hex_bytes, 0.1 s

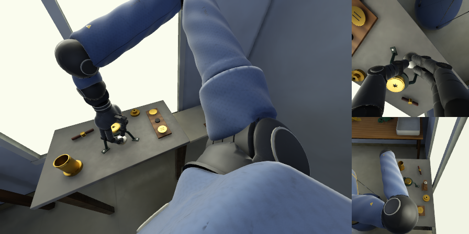R -269 466 333, 0 100 0, -38 0 -93, 7, tips 0 -14 175, 15 12 176, -15 18 178. Base. Camera 606, 0 71 70, 100 0 0

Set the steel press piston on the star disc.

70C77F797800800800FFF800800800800800800800800800800800800
